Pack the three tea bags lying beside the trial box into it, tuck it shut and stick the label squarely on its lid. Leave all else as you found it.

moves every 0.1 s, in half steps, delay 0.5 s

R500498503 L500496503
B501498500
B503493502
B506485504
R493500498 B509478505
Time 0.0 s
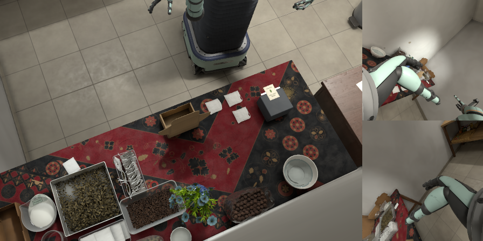C570 R486814483464520409418540541081t513490603i518589604m503590605e527868525 L622795492400495495495500600080t513510603i518411604m503411605e687854561

L489498496 B511471506
B514465508
B516459509
B519453511
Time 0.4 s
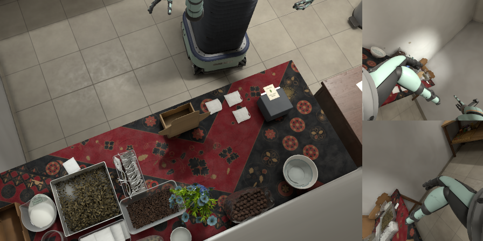C570 R486813481465520409418540540081t513490603i518589604m503590605e526869524 L622795491400494495495500600080t513510603i518411604m503411605e686854561

B521449512
B522445512
B523441513
B525439514
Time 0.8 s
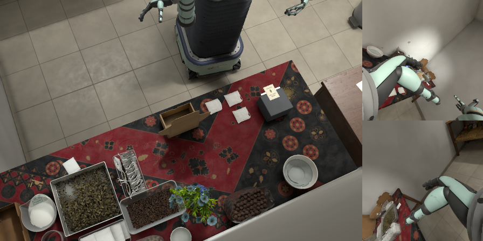C570 R476814471467520408417540539081t513490603i518589604m503590605e516869515 L611795483400494493493500600080t513510603i518411604m503411605e676854555

B526437514
L498498501 B526436515
B526436515
B526437514
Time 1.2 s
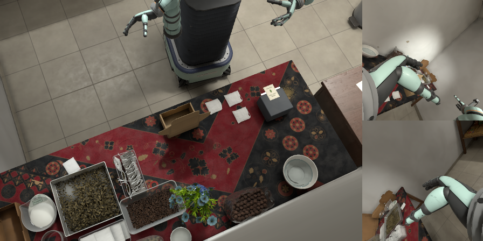C570 R460814452470520407416540536081t513490603i518589604m503590605e500869499 L595796470401494489489500599080t513510603i518411604m503411605e658854545

B525438514
B524441514
B522444513
B521448511
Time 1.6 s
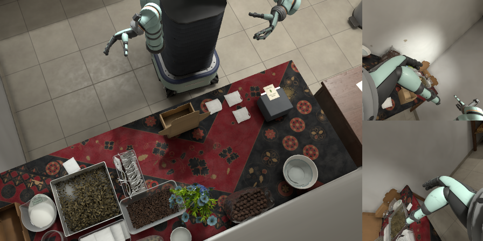C570 R442814429475520405414540532081t513490603i518589604m503590605e480868478 L576796453401495484484500599080t513510603i518411604m503411605e636854531

B519452511
B517458510
B515464508
B512470507
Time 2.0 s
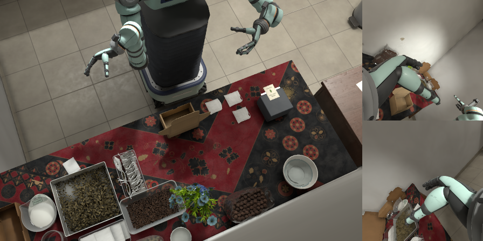C570 R426814406479520404413540528081t513490603i518589604m503590605e462868456 L558796436402495480480500598080t513510603i518411604m503411605e615854516

B509476505
B507483504
B504491502
hold
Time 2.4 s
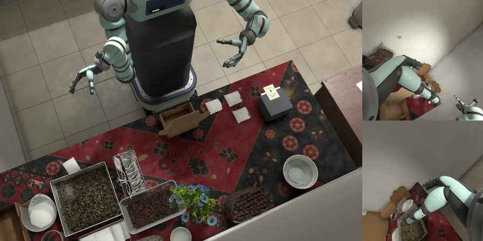C570 R414814389482520404412540525081t513490603i518589604m503590605e448868439 L545796423403495477477500597080t513510603i518411604m503411605e599854504

hold
hold
hold
hold
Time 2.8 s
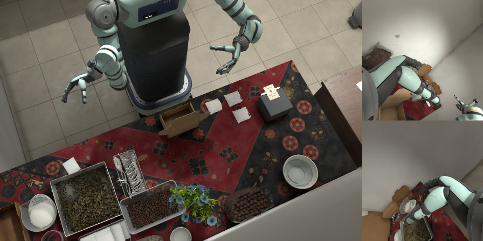C570 R409814380483520403412540524081t513490603i518589604m503590605e441868430 L540795416403495476476500597080t513510603i518411604m503411605e591854498

hold
hold
hold
hold
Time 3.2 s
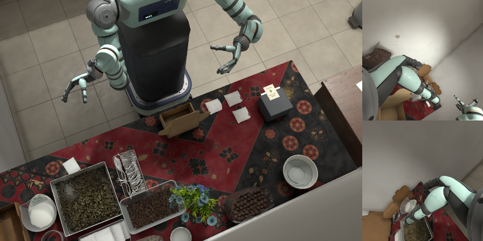C570 R410813381483520403411540524081t513490603i518589604m503590605e441868430 L541795417403494476476500597080t513510603i518411604m503411605e591854498

L498498501501500504500
L494502500504502515500e494510502
L493506498509504526500e491516508
L493510498515506540500e485524513
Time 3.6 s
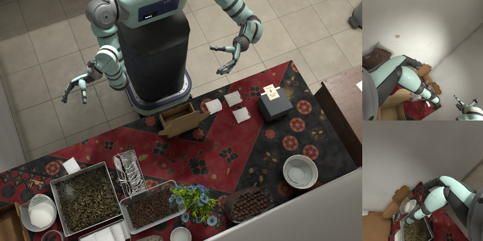C570 R409814381483520403412540524081t513490603i518589604m503590605e440868430 L540796417403495476476500597080t513510603i518411604m503411605e591854497

L495514497518506553500e477532517
L496520495523508564500e473538520
L499526496528512576500e468542524
L506530495529512588500e463544531
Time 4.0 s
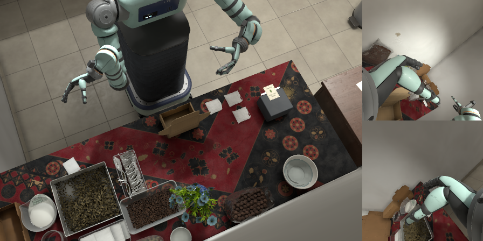C570 R409814381483520403412540524081t513490603i518589604m503590605e441869430 L540796416404488476477496597080t513510603i518411604m503411605e590855498

L516536494533514601500e457546536
L525544495534516612500e451548538
L536554496534516621500e447546539
L549562496528516633500e444542536
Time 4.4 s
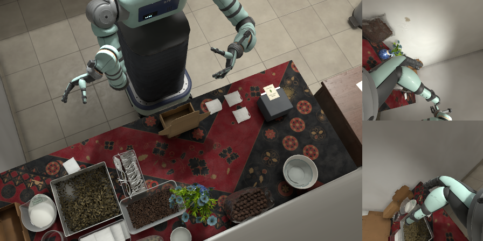C570 R409814381483520403412540524081t513490603i518589604m503590605e440868430 L540799415416451477490472596080t513510603i518411604m503411605e586862502

L560566497522514644500e444534529
L567572496516512649500e449526517
L569574494506506650500e459518501
L565578490500498646500e467510483
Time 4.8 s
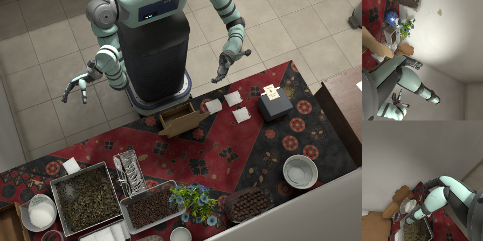C570 R409814381483520403412540524081t513490603i518589604m503590605e440868430 L545806413462413467526456586080t513510603i518411604m503411605e577872510

L552578487498492638500e476504468
L534580487496488629500e481500459
L512584490498482622500e484496453
L490584495503478612500e486492452
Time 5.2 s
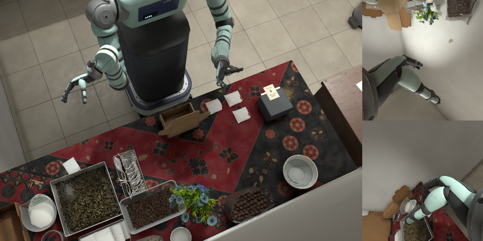C570 R409814381483520403412540524081t513490603i518589604m503590605e441868430 L563825411560438450567505574080t513510603i518411604m503410605e565880517

L473580502508476600500e487490453
L461572507515478586500e491490455
L457560510519480573500e500486456
L459548511523484559500e508482459
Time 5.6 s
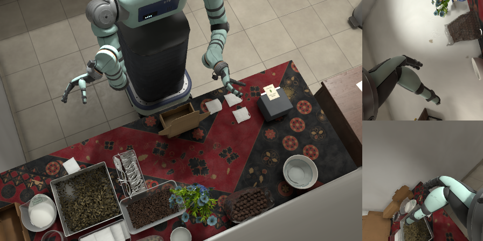C570 R409814381483520403412540524081t513490603i518589604m503590605e440869430 L574847408587521455525559577080t513510603i518411604m503410605e559881512

L467534510526492543500e516480463
L475522511526498531500e521478469
L484514509524502522500e525478474
L488508507520506517500e526478478
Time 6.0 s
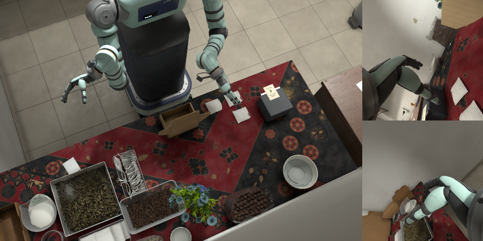C570 R409814381483520403412540524081t513490603i518589604m503590605e440869430 L566866409556578472469550581080t513510603i518411604m503410605e556879503

L494504508517506514500e524482482
L498500507516504510500e520482483
L497498505511504507500e515486487
L497496505507504505500
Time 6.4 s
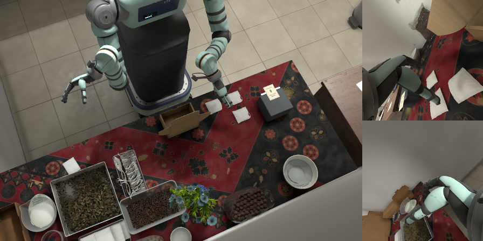C570 R409814381483520403412540524081t513490603i518589604m503590605e440869430 L558875411531595492453523586080t513510603i518411604m503410605e559875495

L500498506505502503500e506494495
hold
hold
hold
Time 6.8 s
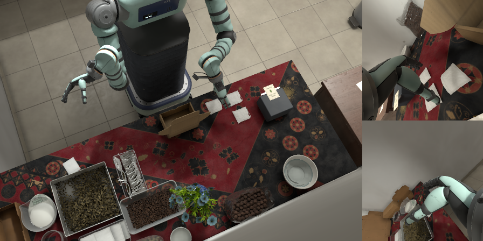C570 R409814381483520403412540524081t513490603i518589604m503590605e441868430 L557876413522598503455507589080t513510603i518411604m503410605e564871491

L498496501
hold
L498494501
L498494504
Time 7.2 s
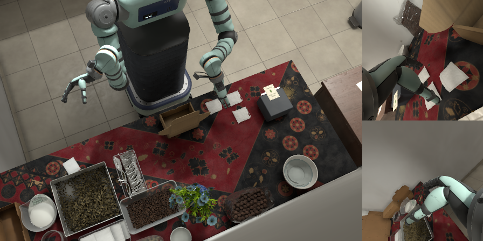C570 R409814381483520403412540524081t513490603i518589604m503590605e441868430 L556876414520598506456504590080t513510603i518411604m503410605e566870490

hold
L500496503
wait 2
R494496505498504501500
R478492508497514505500
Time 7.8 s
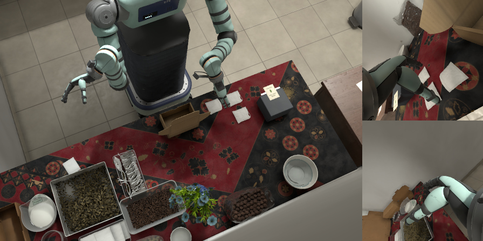C570 R409814381483520403412540524081t513490603i518589604m503590605e441868430 L556876414520598506456504590080t513510603i518411604m503410605e565870490

R456486516492530512500
R438474526485544523500e440512506
R429458539476556533500e422512510
R432440550465562548500e402510514
R450420558456562566500e386506520
R481404561449556582500e374494528
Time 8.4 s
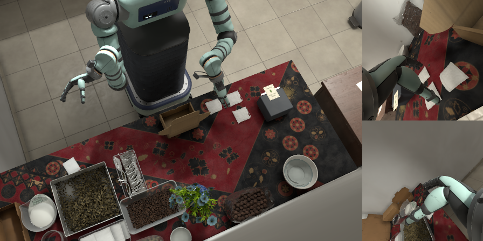C570 R407813381478519404412539528081t513490603i518589604m503590605e439869430 L556876414520598506456504590080t513510603i518411604m503410605e565870490

R524398556444542602500e367480534
R572410542448524622500e365466541
R616438520457504635500e367452544
R645482495475484644500e374434543
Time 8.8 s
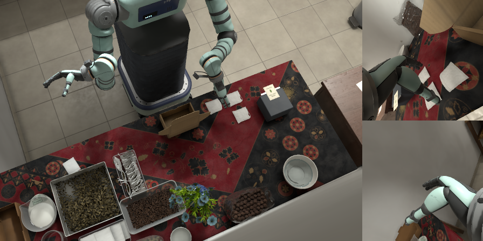C570 R391804390440491420421525556081t513490603i518589604m503590605e422871432 L556876414520598506456504590080t513510603i518411604m503410605e565870490

R657536475497472646500e384420543
R645590461519466641500e400410537
R620632456536464632500e418404530
R585658458548470619500e436404523
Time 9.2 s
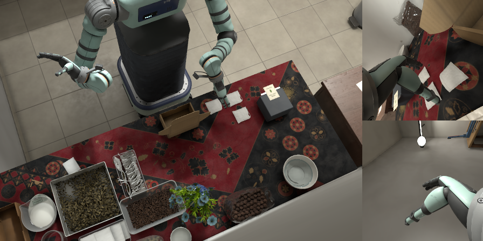C570 R396781402455422457435496576081t513490603i518589604m503590605e393867439 L556876414520598506456504590080t513510603i518411604m503410605e565870490

R546664464555478605500e450408516
R515656474555486590500e464418510
R495634481549494571500e477434504
R484602490538500554500e486448502
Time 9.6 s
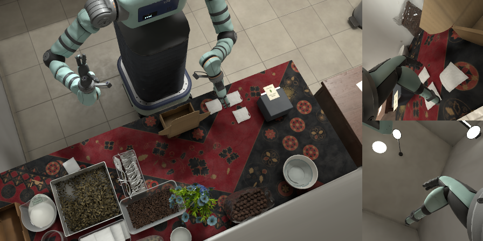C570 R432789397556426463458436564081t513490603i518589604m503590605e368851449 L556876414520598506456504590080t513510603i518411604m503410605e565870490

R483566496525500536500e490460501
R490532501514500520500
R497508503
hold
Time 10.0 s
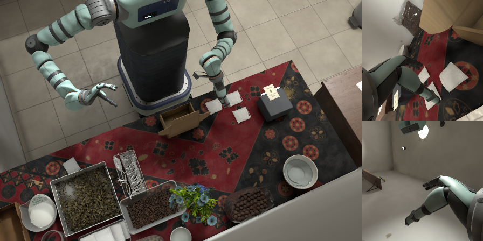C570 R445827389593505464516405527081t513490603i518589604m503590605e357833453 L556876414520598506456504590080t513510603i518411604m503410605e565870490

hold
hold
hold
R501494504
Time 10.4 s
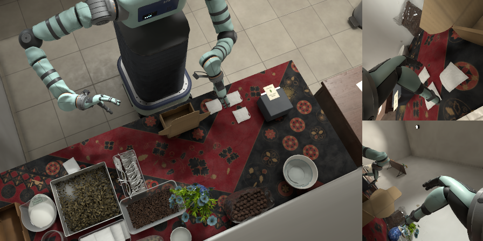C570 R441845387587539469543410507081t513490603i518589604m503590605e355824453 L556876414520598506456504590080t513510603i518411604m503410605e566870490

R502492506
hold
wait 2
R502494499500502500500
R507490489498506501500
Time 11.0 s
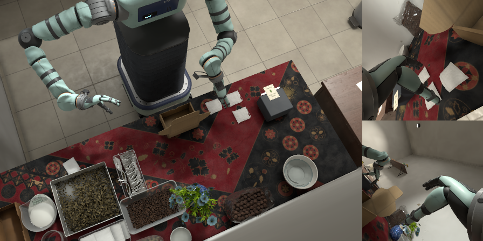C570 R441845387586540469544410507081t513490603i518589604m503590605e355823453 L556876414520598506456504590080t513510603i518411604m503410605e566870490

R512484474497514500500
R518478459496522501500e508510485
R522472445497528503500e510506478
R525468437498534504500e514508473
R527470433504536507500e517514470
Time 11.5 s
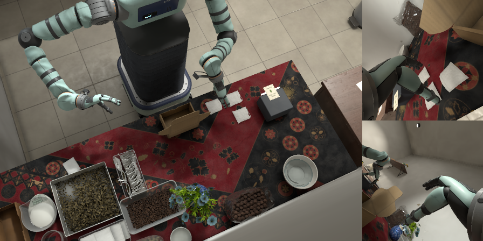C570 R442845387586540468544410506081t513490603i518589604m503590605e355823453 L556876414520598506456504590080t513510603i518411604m503410605e566870490

R531474435509536514500e520516468
R536480446514532520500e523512462
R540488464521524524500
R544498484524512532500e526510460
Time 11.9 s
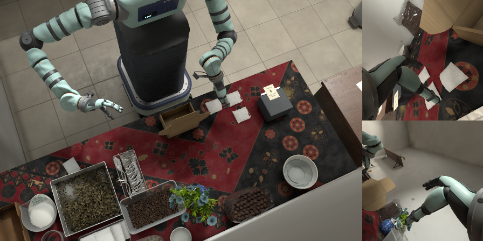C570 R445841377580540455545411502081t513490603i518589604m503590605e356825450 L556876414520598506456504590080t513510603i518411604m503410605e566870490

R545506507524502540500e528502458
R546512532523488546500e529502460
R540516550520476551500e529496460
R533516564513466552500e526492462
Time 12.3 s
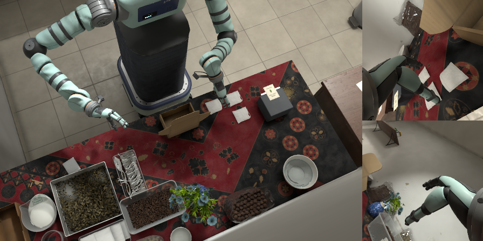C570 R451837362562550439552416484081t513490603i518589604m503590605e360827443 L556876414520598506456504590080t513510603i518411604m503410605e566870490

R522514570508460550500e524494467
R514508569505456546500e524494469
R508502562501456538500e522494474
R503500553499462530500e517494480
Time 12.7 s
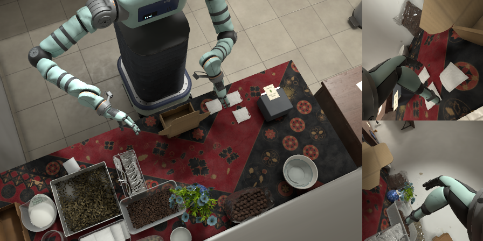C570 R460839362542575450573439469081t513490603i518589604m503590605e366829434 L556876414520598506456504590080t513510603i518411604m503410605e566870490

R498498541500470521500e516496484
R498498525499480514500e509498489
R500498513501490507500e509502492
hold
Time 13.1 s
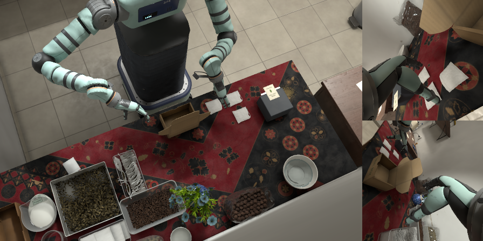C570 R465844377522591465596473492081t513490603i518589604m503590605e371827427 L556876414520598506456504590080t513510603i518411604m503410605e565871490

hold
R500498503500500500500
hold
L501500502t500495501i500505501m500506500
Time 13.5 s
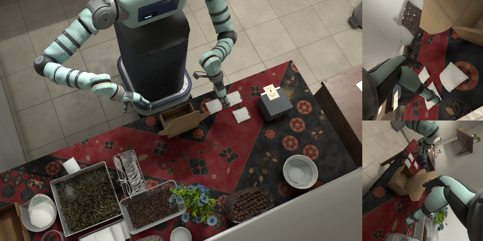C570 R465844385514594468598490515081t513490603i518589604m503590605e374826424 L556876414520598506456504590080t513510603i518411604m503410605e565870490

L500508500500502500500t500489501i500511501m500511500
L498516501500506500500t500489501i500513501m500512500
L500522503500506500500t500488500i500511500m500512500
L501526502500506500500t500489500i500511500m500512500
L498530501498508501500t500488500i500511500m500512500
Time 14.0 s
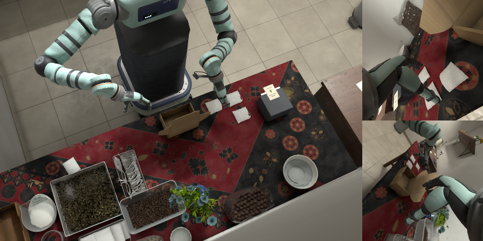C570 R465844386514594469598491516081t513490603i518589604m503590605e374826424 L556876414520598506456504590080t513510603i518411604m503410605e566870490

L500532503498508501500t500496500i500501500m500501500
L501530502500506500500t501483498i500509499m500505499
L501528502500504500500t500498500i500504500m500505500
L500524503t500498500m500505500
